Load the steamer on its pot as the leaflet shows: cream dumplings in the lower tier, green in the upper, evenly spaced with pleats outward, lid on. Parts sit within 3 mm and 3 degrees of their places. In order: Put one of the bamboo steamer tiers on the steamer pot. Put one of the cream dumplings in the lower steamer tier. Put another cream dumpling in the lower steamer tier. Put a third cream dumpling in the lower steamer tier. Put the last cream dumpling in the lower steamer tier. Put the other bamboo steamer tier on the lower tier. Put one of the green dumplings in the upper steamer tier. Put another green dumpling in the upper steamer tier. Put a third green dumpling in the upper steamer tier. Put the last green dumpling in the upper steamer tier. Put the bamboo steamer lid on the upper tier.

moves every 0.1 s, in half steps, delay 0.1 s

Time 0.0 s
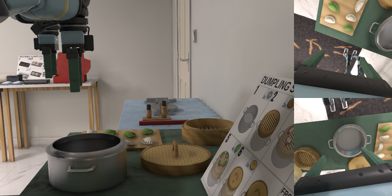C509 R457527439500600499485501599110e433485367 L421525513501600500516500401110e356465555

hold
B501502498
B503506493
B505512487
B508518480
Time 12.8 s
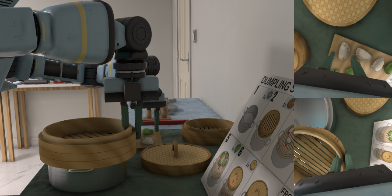C509 R489552417500600500599500511014e428498370 L498574515500600500401500483050e444531570

R477498555498538501500
R477498555500538503500
R480500555501536502500e506486526
R482502551501534502500
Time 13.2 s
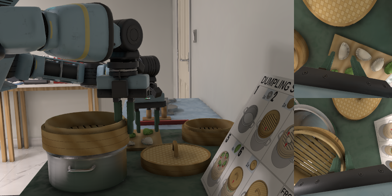C509 R485552428500600499599500485014e430497375 L498574515500600500401500483050e444531570

R482504545501534502500
R485508538501528502500
R490510529500520500500
R494508515498514501500
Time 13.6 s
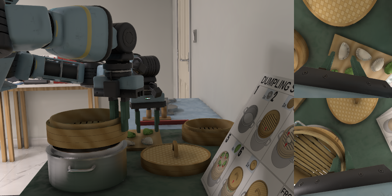C509 R481553439500600500591500459014e431495380 L498574515500600500401500483050e444531570

R497506505500508503500
R498504501
hold
R500500500
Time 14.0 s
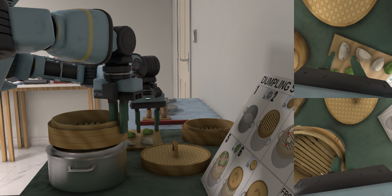C509 R481555440499600500589500454014e431495381 L498574515500600500401500483050e444531570

hold
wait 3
R495504497500500500500
R489508493499500498500
R492512493
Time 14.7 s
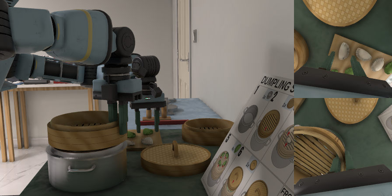C509 R480556440500600499589499455014e431495381 L498574515500600500401500483050e444531570

R497512497
R500516500
R500514500
R498510501
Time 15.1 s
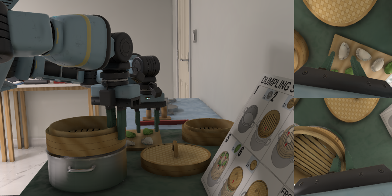C509 R479559439501600499589499455014e431497380 L498574515500600500401500483050e444531570

R500506500500500500520
hold
hold
hold
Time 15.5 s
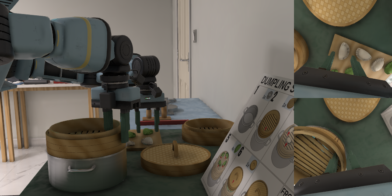C509 R479560439501600498589499455034e431497380 L498574515500600500401500483050e444531570

hold
hold
R498490501 L496512498500500500496
R498478501 L493526498
R501460502 L494534499
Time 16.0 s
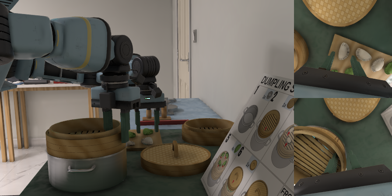C509 R479559439501600499589499455034e431497380 L497575515500600500401500483046e444531570

R499446496500500500505 L497536500501500502497
R489440473 L500528500
R477442446500500500509 L502516499500500500487
R470462421
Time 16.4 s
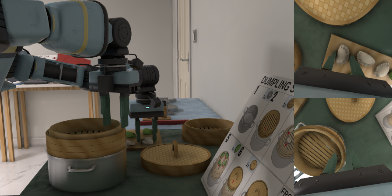C509 R478549437501600499589499455039e429492377 L497582515500600500401500483043e444534570

R464482408501500502509 L500502500500502500500
R462494402e449494412
R461494401501500502509 L500500500500498500500
R461492401
